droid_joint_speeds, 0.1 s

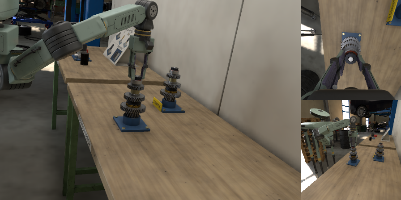R joints 60 119 -71 91 -59 106 118, 689 -51 218, 0 0 -100, 97 23 0, 34. Torso joints 602. Base. Camera 458 -1205 496, 24 92 -30, 97 -21 14

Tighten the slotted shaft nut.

[0.10, 0.26, -0.22, 0.00, 0.24, -0.23, 2.07, 0.81, 0.002, 0.000, 0.000, 0.00]
